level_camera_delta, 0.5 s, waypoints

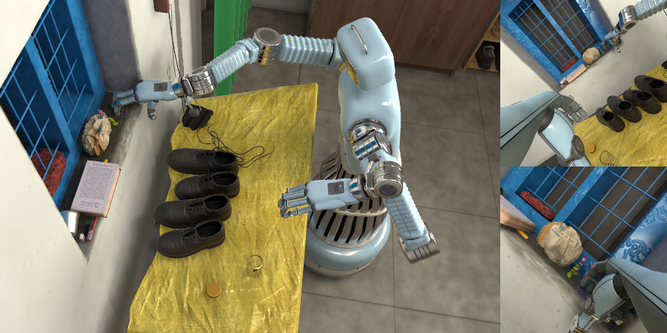R -275 1213 972, -32 95 -3, -94 -32 -8, 92, tips 16 35 127, 26 143 127, 7 143 127, -9 63 72, -21 60 62. L 237 1147 625, 0 100 0, 100 0 -4, 108, tips 16 -23 126, 25 -155 127, 7 -155 127, -11 -156 122, -28 -156 103. Camera 2195, 6 84 54, 100 -7 0

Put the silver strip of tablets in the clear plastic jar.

R538500501500482499499t500500500i500500500m500500500r500500500l501500500 L500500500500500500500
